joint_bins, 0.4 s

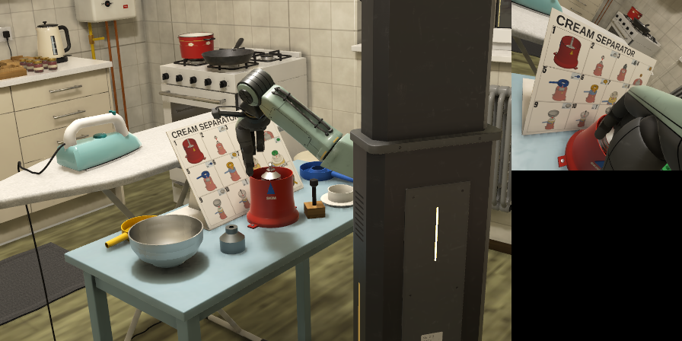R joints -53 -5 131 -32 -103 45, 386 243 200, 0 0 -100, 99 -11 1, 33, tips 20 21 148, 19 92 150, 8 53 90, -13 48 80. Torso joints 694. Base. Camera -1189 544 723, 93 -19 -32, -22 -98 -5

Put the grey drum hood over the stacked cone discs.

80 126 93 111 131 190 73 128 128 128 128 128 128 128 128 128 128 128 128 128 128 128 128
